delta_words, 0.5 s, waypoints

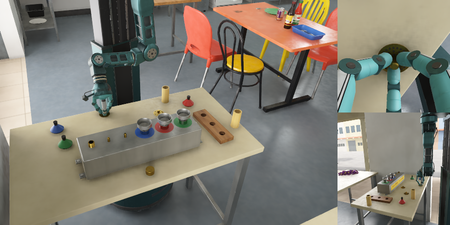R -287 812 1103, 0 100 0, -32 0 95, 9, tips 0 -12 153, 12 7 152, -11 7 152. Base. Camera 831, 2 59 81, 100 -3 0

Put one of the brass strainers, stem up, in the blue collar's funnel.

R right 16 up 21 near 18 ccw 1 close 9t500510494i487493492m513493492 B500500500
